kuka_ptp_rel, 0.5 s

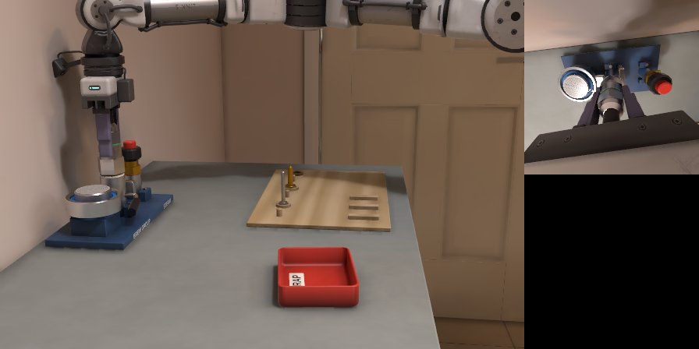R joints 24 95 -95 58 -83 88 -153, 901 57 135, 0 0 -100, 12 -99 0, 37. Torso joints 659. Base. Camera 474 1038 360, 16 -95 -26, -99 -16 -2

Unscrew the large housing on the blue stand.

PTP_REL {A1 0.00, A2 -0.06, A3 0.13, A4 -0.01, A5 -0.10, A6 0.08, A7 -5.03}
GRIP(54.5)
